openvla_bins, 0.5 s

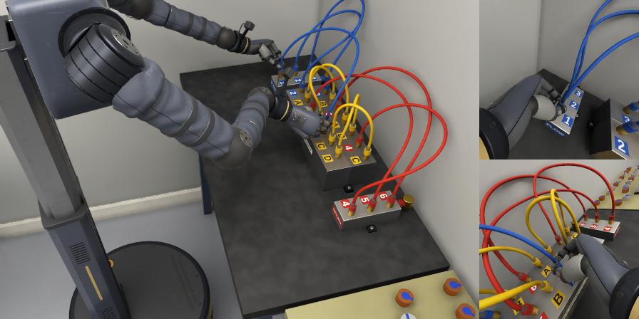R 253 -113 1353, 64 0 77, 62 59 -52, 1, tips 17 35 123, 17 57 125, 6 45 63, -10 43 56, -22 42 51. L 143 -337 1619, 67 72 18, -52 63 -58, 0, tips 16 -37 125, 16 -58 126, 7 -45 63, -10 -43 56, -22 -42 51. Base. Camera 1888, 0 -69 -72

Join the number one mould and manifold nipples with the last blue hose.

128 139 140 128 128 128 1 128 130 128 128 126 127 128 128 128 128 128 128 128 128 128 129 139 139 128 128 128 0 129 126 126 128 131 127 128 128 128 128 128 128 128 128 128 128 128 128
